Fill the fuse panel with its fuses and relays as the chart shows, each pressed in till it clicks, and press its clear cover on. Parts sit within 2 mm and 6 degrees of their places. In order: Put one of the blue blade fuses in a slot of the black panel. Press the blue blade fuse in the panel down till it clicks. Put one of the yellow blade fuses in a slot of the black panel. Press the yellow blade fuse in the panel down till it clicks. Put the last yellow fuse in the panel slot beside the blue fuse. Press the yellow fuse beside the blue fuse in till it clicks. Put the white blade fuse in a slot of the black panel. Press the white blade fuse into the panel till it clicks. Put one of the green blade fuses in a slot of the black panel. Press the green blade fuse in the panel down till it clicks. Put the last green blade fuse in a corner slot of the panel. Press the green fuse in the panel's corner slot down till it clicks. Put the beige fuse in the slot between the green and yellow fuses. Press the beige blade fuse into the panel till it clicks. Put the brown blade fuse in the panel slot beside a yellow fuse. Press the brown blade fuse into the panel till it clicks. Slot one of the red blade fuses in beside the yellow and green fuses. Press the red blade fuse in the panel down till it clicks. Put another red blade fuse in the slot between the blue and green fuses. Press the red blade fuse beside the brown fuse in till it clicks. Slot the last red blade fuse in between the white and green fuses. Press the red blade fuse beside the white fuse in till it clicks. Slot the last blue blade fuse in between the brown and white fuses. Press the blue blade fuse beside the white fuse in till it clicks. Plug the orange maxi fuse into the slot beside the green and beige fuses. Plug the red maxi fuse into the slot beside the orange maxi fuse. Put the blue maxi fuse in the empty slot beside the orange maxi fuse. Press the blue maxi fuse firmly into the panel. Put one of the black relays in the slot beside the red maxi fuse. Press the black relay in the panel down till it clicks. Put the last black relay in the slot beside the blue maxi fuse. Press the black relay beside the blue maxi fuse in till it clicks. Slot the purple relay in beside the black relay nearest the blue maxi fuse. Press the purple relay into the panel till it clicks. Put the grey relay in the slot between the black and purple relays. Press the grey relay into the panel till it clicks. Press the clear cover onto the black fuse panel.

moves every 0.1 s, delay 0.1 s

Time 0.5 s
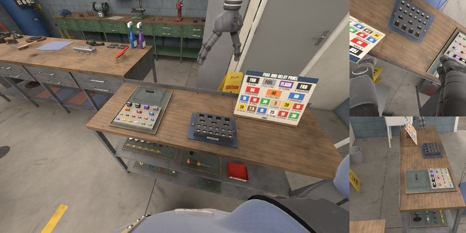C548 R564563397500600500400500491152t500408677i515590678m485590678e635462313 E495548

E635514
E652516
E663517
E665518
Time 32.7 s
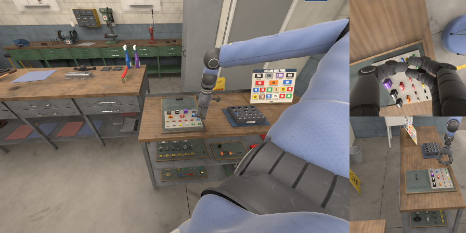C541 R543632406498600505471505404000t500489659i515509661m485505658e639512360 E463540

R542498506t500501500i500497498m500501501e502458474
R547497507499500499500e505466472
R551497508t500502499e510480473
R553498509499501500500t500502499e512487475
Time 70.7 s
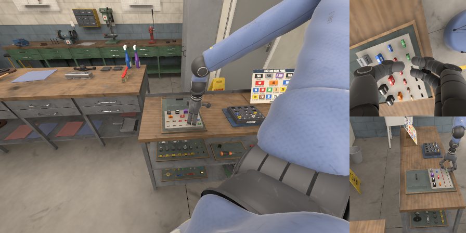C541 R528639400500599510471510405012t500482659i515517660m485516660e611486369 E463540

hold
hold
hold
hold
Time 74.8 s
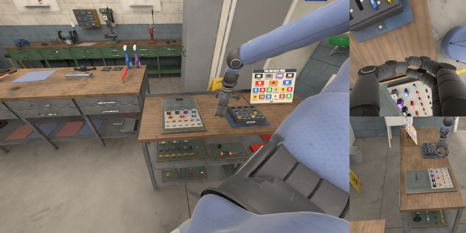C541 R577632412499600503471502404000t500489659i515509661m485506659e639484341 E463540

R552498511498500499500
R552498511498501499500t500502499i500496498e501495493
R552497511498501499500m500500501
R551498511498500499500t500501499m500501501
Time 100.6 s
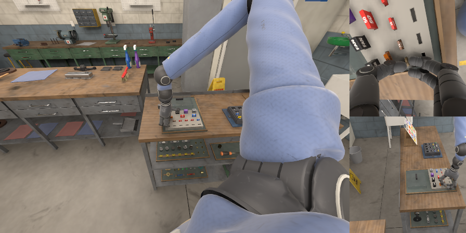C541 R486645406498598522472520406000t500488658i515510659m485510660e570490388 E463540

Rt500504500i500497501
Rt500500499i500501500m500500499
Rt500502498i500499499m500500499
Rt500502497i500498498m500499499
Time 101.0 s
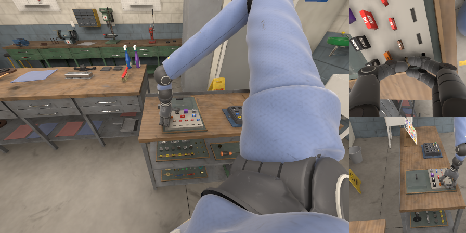C541 R486645406498598522472521406000t500488659i515509660m485508659e570490388 E463540

Rt500503498i500497499
R500498498
R500492497
R501484495m500499500
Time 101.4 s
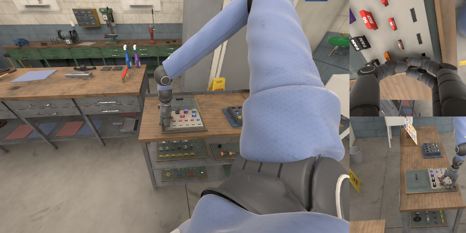C541 R486644406498598522472521406000t500488658i515509660m485506659e570490387 E463540

R501474495
R503469497
R514473500499500500500i500496498
R527482503
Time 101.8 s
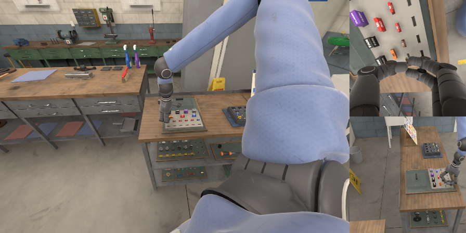C541 R489633405498598522472520406000t500489658i515509660m485506659e578484383 E463540

R540492505498500500500t500503499
R548497505497501500500t500502499i500497498
R552498505497501500500m500501501e562524485
R553498505498500500500
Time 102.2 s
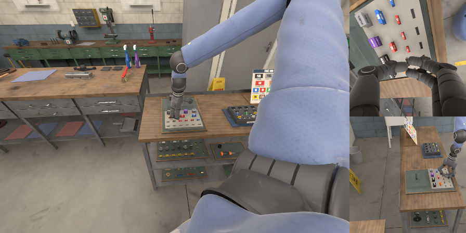C541 R508632408497598518471516406000t500489658i515509660m485506659e602490376 E463540

R552498505498500499500
R549498504498501499500t500503499i500496498m500499499
R543498504498501499500
R538499504498500499500
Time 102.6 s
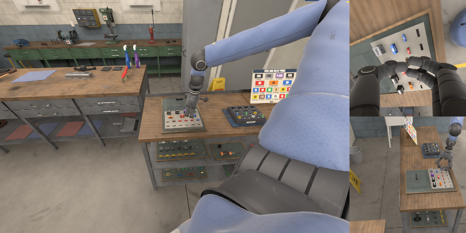C541 R529632411496599514471512405000t500489659i515509660m485506659e626503367 E463540

R536498504498500499500i500495498
R534498503e525510481
R533498502499501499500e513491481
R532497503499500498500e506476481
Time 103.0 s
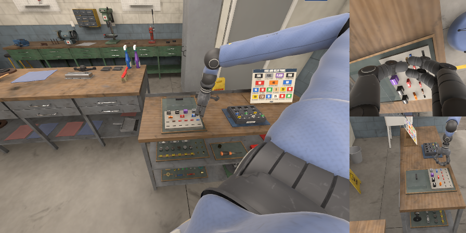C541 R544632413496599511471510405000t500489659i515509661m485506659e637506358 E463540

R536498503498500499500e502467478
R545498504e506472474
R551497505498501500500e513483473
R554498505497500500500e514490475
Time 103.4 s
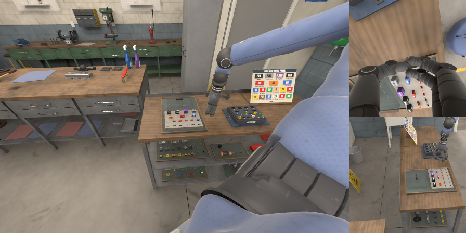C541 R563632415496600508470507405000t500489659i515509661m485506658e641495347 E463540

R554498505497500500500e510490478
R553498505497500500500
R552497505497501500500
R553498505498501499500
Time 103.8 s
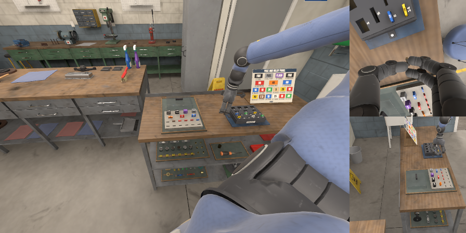C541 R586632418495600503470502405000t500489659i515509661m485506658e645489338 E463540

R553498505498500499500
R553498504497500500500
R553498505497500500500
R554498505498500499500
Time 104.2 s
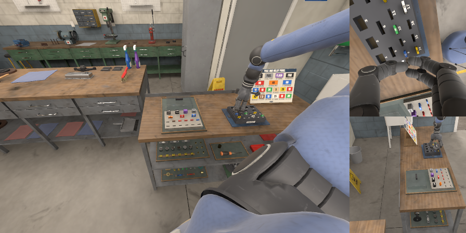C541 R609632421495600499470497405000t500489659i515509661m485505658e646486333 E463540

R550499505498500499500i500495496m500499500
R543500504498500499500
R533503502498501499500
R519508501i500495497
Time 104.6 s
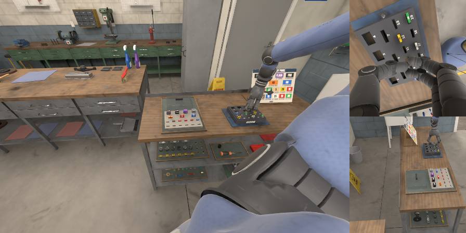C541 R628633424495600495470494405000t500489659i515509660m485505659e646486333 E463540

R508510500t500502499m500501500
R501506499
Rt500501500i500496498m500501501
hold
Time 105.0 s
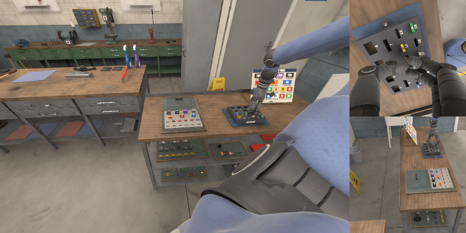C541 R630636424495600495469494405000t500489659i515509660m485506659e646488334 E463540

Rt500502499
Rt500503498i500496498m500499500
Rt500504497m500499499
hold
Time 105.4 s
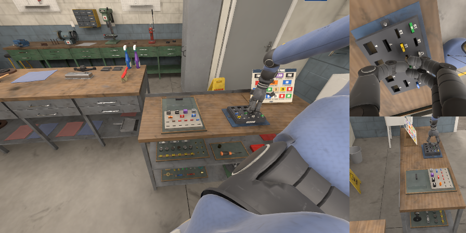C541 R630636424496600495469494405000t500488660i515509660m485506659e646488334 E463540

Ri500495498
Rm500499500
hold
hold
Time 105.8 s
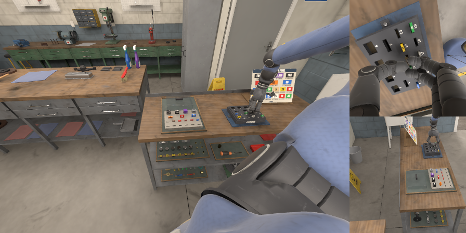C541 R630636424496600495469494405000t500489659i515509660m485505659e646488334 E463540

R500498498501499502500
R500499498502499503500
R500500498
R500501498
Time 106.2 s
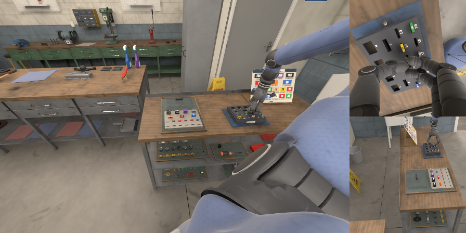C541 R630636424493600497470495405000t500489659i515509660m485505659e647488332 E463540

R500502499
R500502499
R500501498
R500500498
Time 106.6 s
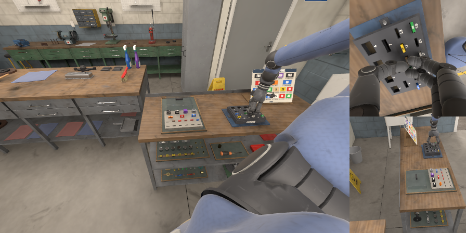C541 R630638424493600497470495405000t500489659i515509660m485505659e648489332 E463540

Rt500504498i500495497
Rt500505497i500494496m500499499
Rt500506497i500493496m500498499
hold
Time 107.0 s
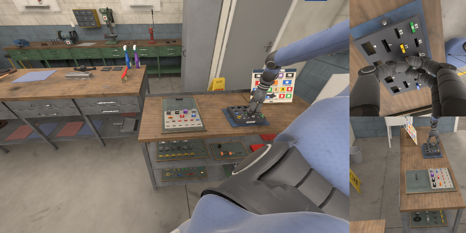C541 R630638424493600497470495405000t500489659i515509660m485504658e648489333 E463540

R499500498t500505497i500494497
Rt500502499i500498499m500500499
Rt500499500i500501500m500502500
Rt500497500i500502500m500503500
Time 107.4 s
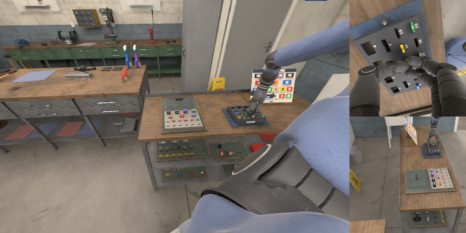C541 R630638424493600497470495405000t500489659i515509660m485504658e648489333 E463540

Rt500496500i500504500m500504501
R500498499t500495500i500505500m500505500
Rt500495500i500506500m500509501
Rm500508501
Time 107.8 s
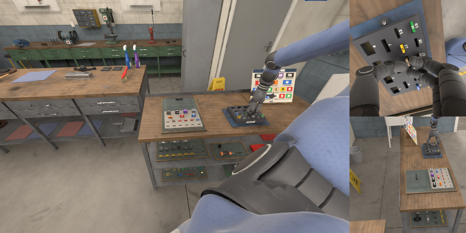C541 R630638424493600497470495405006t500484659i515514660m485510658e648489333 E463540

Rm500507502
hold
hold
hold
R500493498
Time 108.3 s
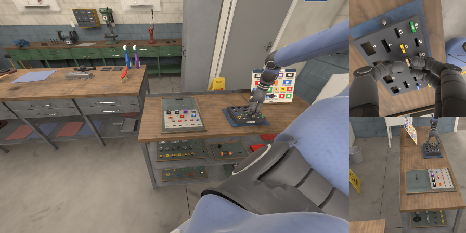C541 R630638424493600497470495405012t500482659i515517660m485516660e648489333 E463540

R500488498
R499489497499499498500
R499493494497499496500
R500496489496499495500
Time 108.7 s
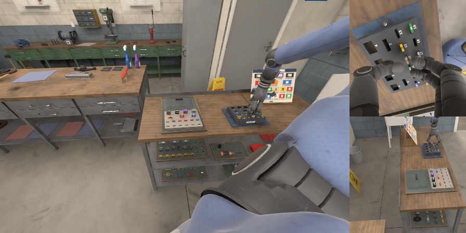C541 R630635423496600495471494404012t500482659i515517660m485516660e646486333 E463540

R501498485497499495500
R500500489498499497500
R500502494
R500504499
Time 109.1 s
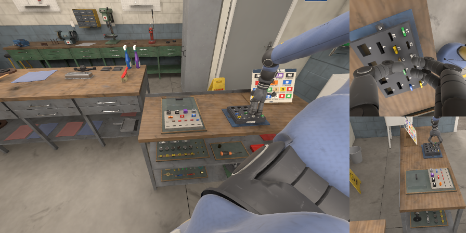C541 R630635419501600492472492404012t500482659i515517660m485516660e644485334 E463540

R500504500
R500503500
R500504499
R500505499
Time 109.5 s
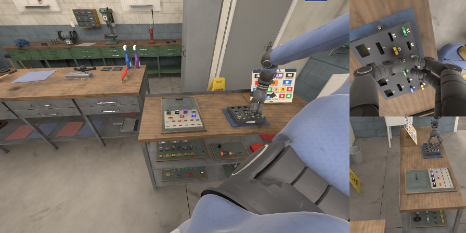C541 R631637419501600492472492404011t500483657i515517660m485516660e644486335 E463540

R500506500
R500507499
R500508498t500497504
R500509498t500495505
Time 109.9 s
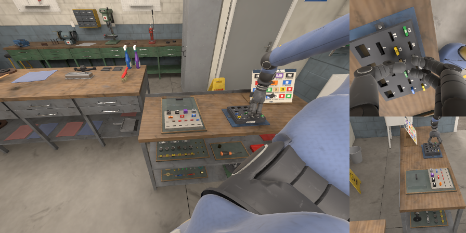C541 R631638420501600492472493404009t500485655i515517660m485516660e644487336 E463540

R499511498t500494507
R499513497
R500514497t500493508
Rt500492508
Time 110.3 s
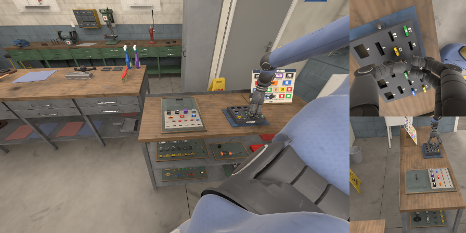C540 R631639421501600493472493404008t500485655i515516659m485516660e645488337 E463540

Rt500491509
Rt500490510
Ri500500502
R499512497t500489511i500501503
R499504497t500488511
R497494497t500487512
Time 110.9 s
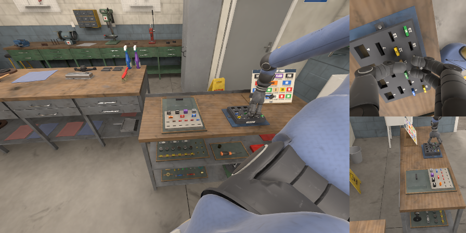C540 R631639421501600493472493404009t500485657i515517660m485516660e645488337 E463540

R486485496t500487510
R473480496500500500500t500489507i500499499
R459484495501500500500t500498500
R450491494t500507494
